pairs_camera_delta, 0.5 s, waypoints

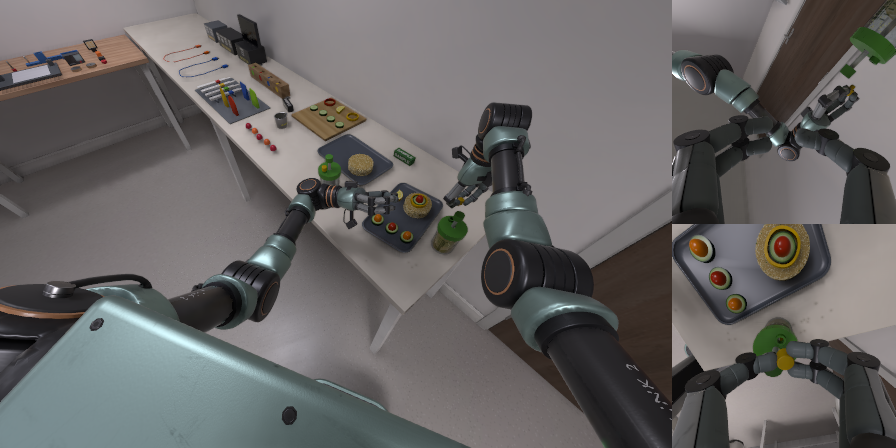R 330 -56 693, 1 61 79, 89 -37 28, 7, tips 0 -14 130, 12 11 131, -12 11 130. L 146 -54 619, 91 11 -40, 42 -32 85, 22, tips 0 20 130, 12 -19 131, -12 -19 130. Base. Head 20 53. Camera 684, 0 -60 -80

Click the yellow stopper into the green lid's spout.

R: position x=-2 y=+17 z=+20 rotation rx=+0.2 ry=+3.7 rz=-4.2 grip=-7 thumb thumb_x=+0 thumb_y=+4 thumb_z=-2 index index_x=+0 index_y=-4 index_z=-2 middle middle_x=+0 middle_y=-5 middle_z=-2 | L: thumb thumb_x=+0 thumb_y=+0 thumb_z=+0 index index_x=+0 index_y=+0 index_z=+0 middle middle_x=+0 middle_y=+0 middle_z=+0 | base forward=+0 left=+0 turn_left=+0.0 | head pan=+0.1 tilt=+0.0
